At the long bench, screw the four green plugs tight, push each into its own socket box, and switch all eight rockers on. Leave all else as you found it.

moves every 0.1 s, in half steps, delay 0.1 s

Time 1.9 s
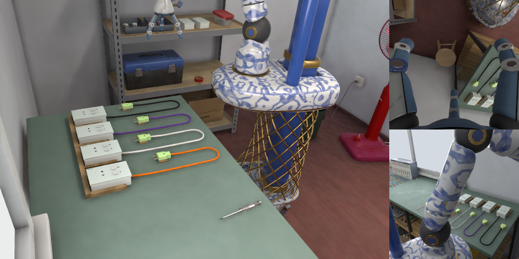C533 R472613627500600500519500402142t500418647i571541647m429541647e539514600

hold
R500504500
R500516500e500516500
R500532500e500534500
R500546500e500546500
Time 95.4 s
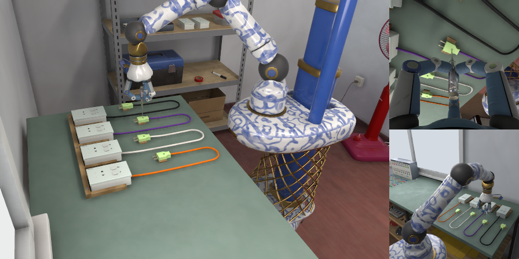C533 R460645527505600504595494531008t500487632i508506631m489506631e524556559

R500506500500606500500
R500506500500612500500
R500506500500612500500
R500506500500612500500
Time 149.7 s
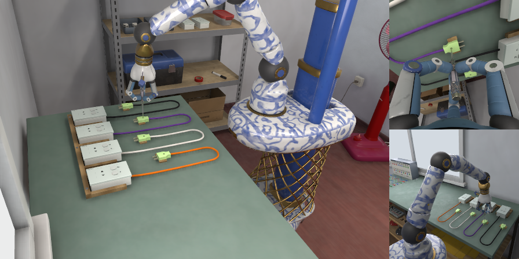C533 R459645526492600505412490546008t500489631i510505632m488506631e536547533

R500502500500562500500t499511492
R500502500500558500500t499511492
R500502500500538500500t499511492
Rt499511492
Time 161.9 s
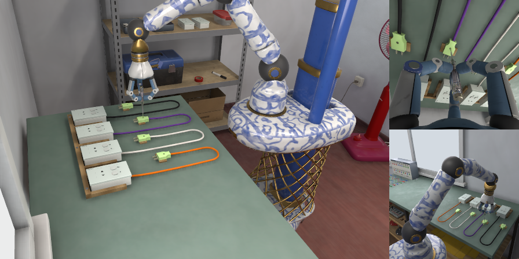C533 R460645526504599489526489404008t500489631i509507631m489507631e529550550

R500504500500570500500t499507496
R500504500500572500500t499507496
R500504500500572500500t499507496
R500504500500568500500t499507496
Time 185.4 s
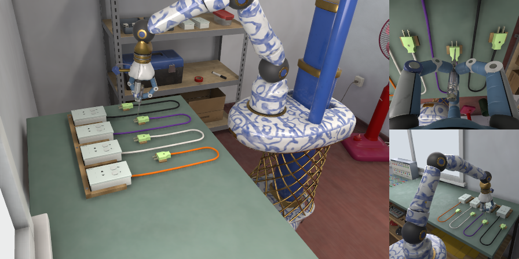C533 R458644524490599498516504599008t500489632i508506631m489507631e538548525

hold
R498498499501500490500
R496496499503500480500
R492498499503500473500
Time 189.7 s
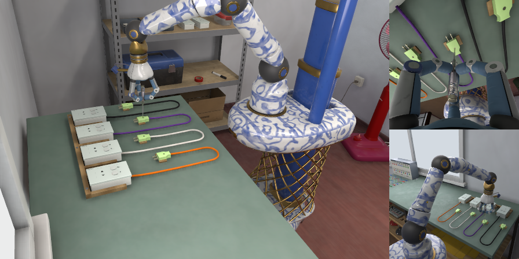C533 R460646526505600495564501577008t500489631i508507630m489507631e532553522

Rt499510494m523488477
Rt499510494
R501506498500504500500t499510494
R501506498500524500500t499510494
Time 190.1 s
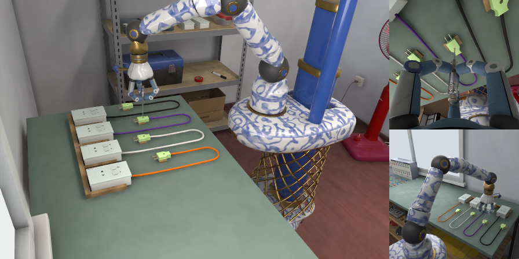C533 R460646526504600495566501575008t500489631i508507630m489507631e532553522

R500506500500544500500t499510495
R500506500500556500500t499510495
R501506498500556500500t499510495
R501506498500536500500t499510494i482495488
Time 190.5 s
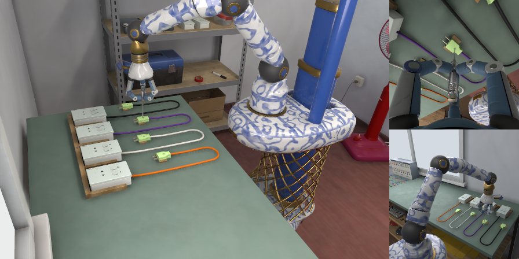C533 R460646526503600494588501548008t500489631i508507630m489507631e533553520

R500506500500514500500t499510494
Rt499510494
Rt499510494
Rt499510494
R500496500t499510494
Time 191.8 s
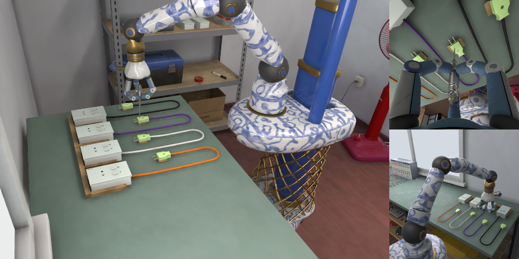C533 R457644524504600495566501575008t500489631i508507631m489507631e530555521

Rt499510494
R500500500500494500500t499510494
R500498500500456500500t499510494
R498498499501414498500t499510494
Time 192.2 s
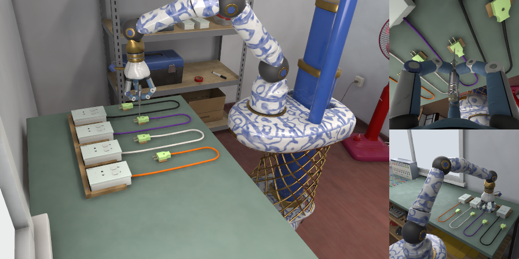C533 R457644524505600496561501579008t500489631i508507631m489507631e530555521

R498498499501392498500t499510494
R499500497501386498500t499510494
R499498497500386500500t499510494
R499498497498388499500t499510494i483495488
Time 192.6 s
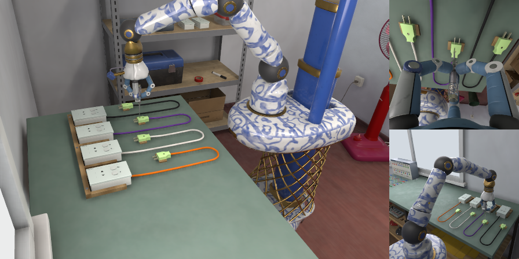C533 R457644524506600502479500598008t500489631i508507631m489507631e529554525

R501498498499388497500t499510494
R500498500500388500500t499510494
R503500499500386500500t499510494
R503498499500386500500t499510494
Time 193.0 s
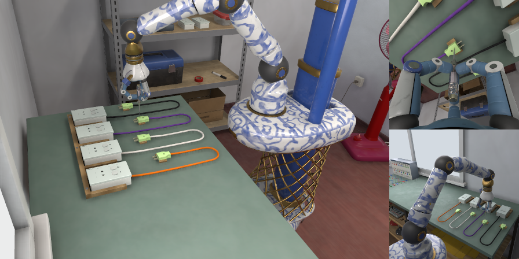C533 R457644524503600506414500552008t500489631i508507631m489507631e530552529

R502500501501386498500t499510494
R502500501500386500500t499510494
R504500501500386500500t499510494
R504498501498388499500t499510494
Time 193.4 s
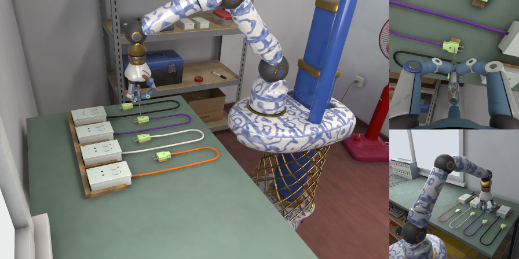C533 R457644524498600506404500472008t500489631i508507631m489507631e532550534

R504498501499388497500t499510494
R503500503501386498500t499510494
R503500503500386500500t499510494
R503500503498388499500t499510494
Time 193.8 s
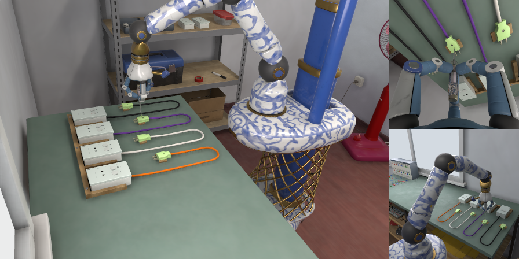C533 R458644524494600503455500411008t500489631i508507631m489507631e533548540

R501498503498388499500t499510494
R501500503500386500500t499510494
R501500503500386500500t499510494
R501500504500386500500t499510494
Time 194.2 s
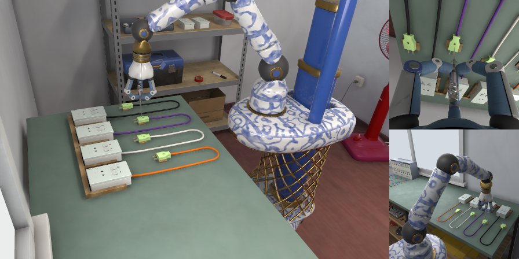C533 R458644525494600498534500406008t500489631i508507631m489507631e533548546

R499500504499386497500t499510494
R499500502499386497500t499510494
R499502502500388500500t499510494
R499500502500388500500t499510493m523488476
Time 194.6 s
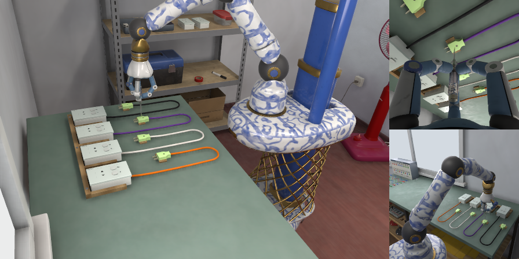C533 R458644525499600494592499461008t500489631i508507631m489507631e530550553

R497500501500388500500t499510493
R498502499498394499500t499510494e476524538
R498502499500432500500t499510494e481522536
R499500502500472500500t499510494
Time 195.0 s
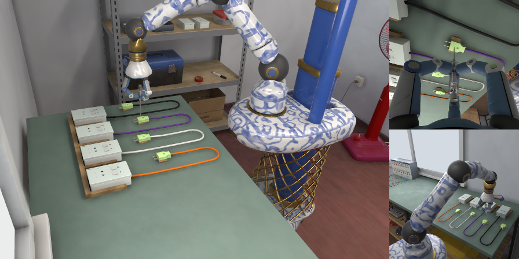C533 R458644525503600494597498525008t500489631i508507631m489507631e527553558

Rt499510494
Rt499510494
Rt499510494
R500502500t499510494
R500504500t499510494e495506507
R500504500t499510494e493508513
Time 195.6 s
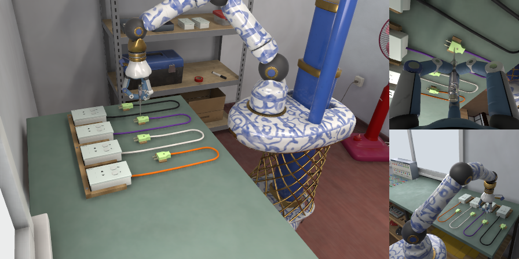C533 R458644526503600495595499531008t500489631i508507631m489507631e525555561

R500504500t499510494e495508513
R500504500t499510494e496506511
R501504498t499510494e495506509
R500504500t499510493e496504505
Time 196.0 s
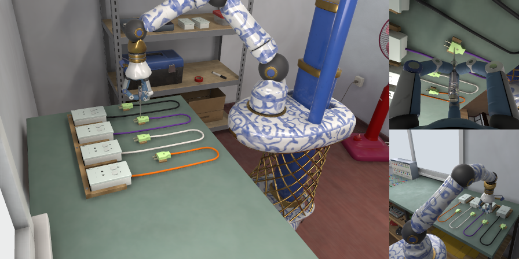C533 R458645526503600495595499531008t500489631i508507631m489507631e524557563

Rt499510493e499502504
Rt499510493
Rt499510494
R500502500t499510494i483494488
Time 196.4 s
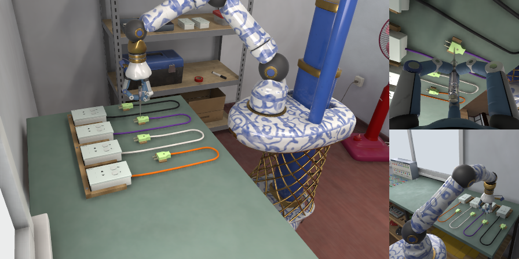C533 R458645526503600495595499531008t500489631i508507631m489507631e524557564

R500496500t499510494
R500490500500504500500t499510494e501502509
R501490498500540500500t499510494e506498506
R503494499500582500500t499510494
R503496497500604500500t499510494
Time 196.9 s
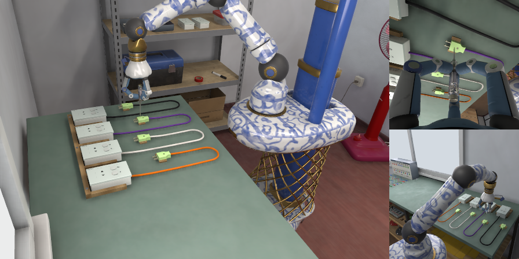C533 R458644525502600494600498503008t500489631i508507631m489507631e526556564

R503496497500610500500t499510494
R503498497500610500500t499510494
R506500496500610500500t499510493
R506500494500610500500t499510493
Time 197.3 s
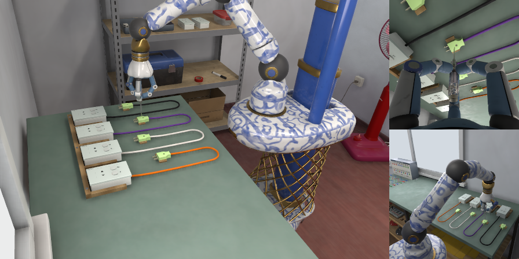C533 R458644525497600495573499431008t500489631i508507631m489507631e530551557

R506502496499610502500t499510494
R503502497499610502500t499510494
R503502499500604500500t499510494
R501502498500570500500t499510494
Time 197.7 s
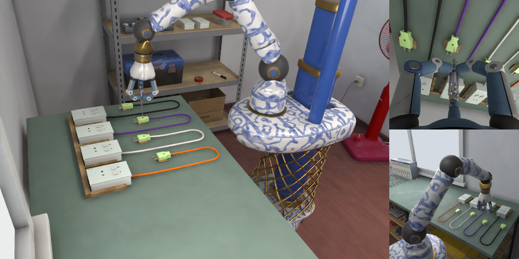C533 R459644524494600498502498400008t500489631i508507631m489507631e533548550

R501500498500528500500t499510494
Rt499510494
R500498500500500500500t499510493
Rt499510493
Rt499510494
R501500509499498502500t499510494
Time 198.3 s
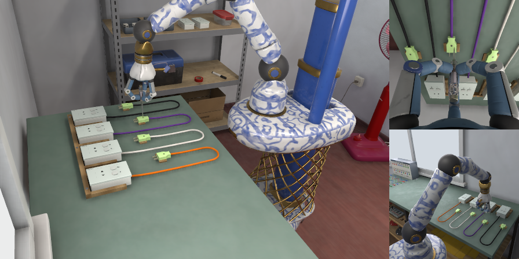C533 R459644524493600499490498401008t500489631i508507631m489507631e533548549

R501502515499496502500t499510494
R502502513t499510494
R500502506t499510494
R499502502t499510493
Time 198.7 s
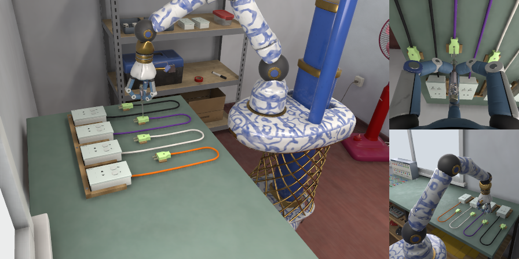C533 R459644526492600499491498400008t500489631i508507631m489507631e534547550

Rt499510493
Rt499510494
Rt499510494
Rt499510494
R500500500t499510494
R500502500t499510494
R501506498t499510493
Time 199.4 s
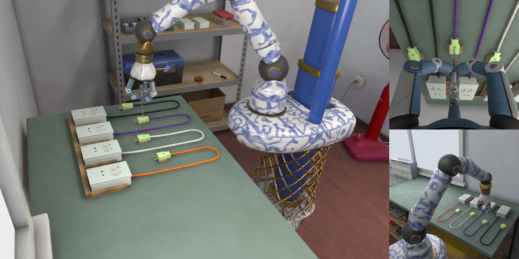C533 R459645526492600499491498400008t500489631i508507631m489507631e533547550

R501506498t499510493
R500504500t499510494
Rt499510494
Rt499510494
Rt499510494
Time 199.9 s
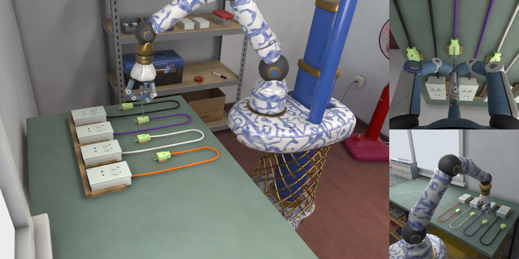C533 R459646526492600499491498400008t500489631i508507631m489507631e533548550

R500502500500502500500t499510494
R500502500500516500500t499510494
R498504499500532500500t499510494
R498504499500542500500t499510494
R500504500500542500500t499510494
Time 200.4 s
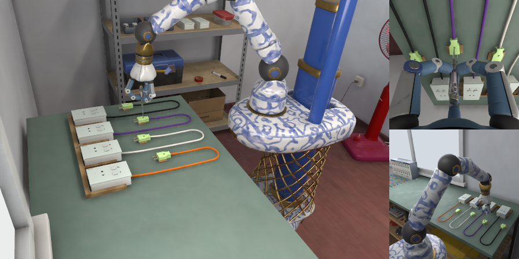C533 R459646526492600500473498404008t500489631i508507631m489507631e533548548

R499504502500528500500t499510494
R499504502500512500500t499510494
Rt499510494
Rt499510494
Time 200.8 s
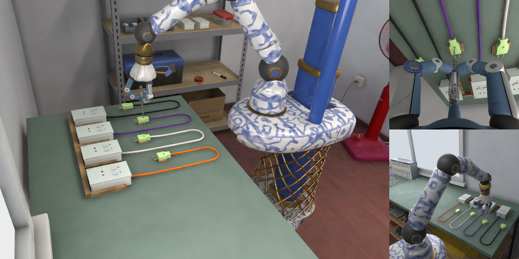C533 R459646526492600501461498408008t500489631i508507631m489507631e533547547

R500504500500502500500t499510494
R500504500500520500500t499510494
R500504500500540500500t499510494
R500504500500536500500t499510494
Rt499510494
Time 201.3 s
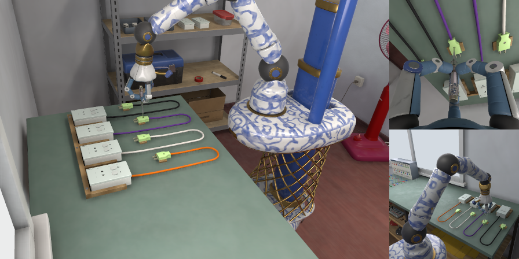C533 R459646526492600502446498416008t500489631i508507631m489507631e534547546

R500504500t499510494
Rt499510494
R500504500500502500500t499510494
R499504502500520500500t499510494
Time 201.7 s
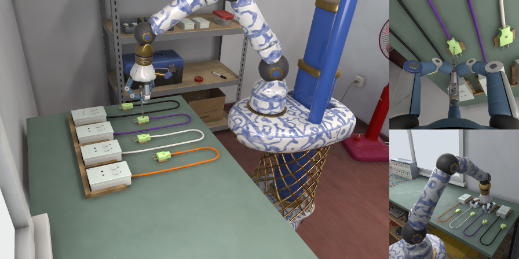C533 R459646526492600502442497418008t500489631i508507631m489507631e534547545

R499504502500540500500t499510494
R500504500500536500500t499510494
Rt499510494
Rt499510494
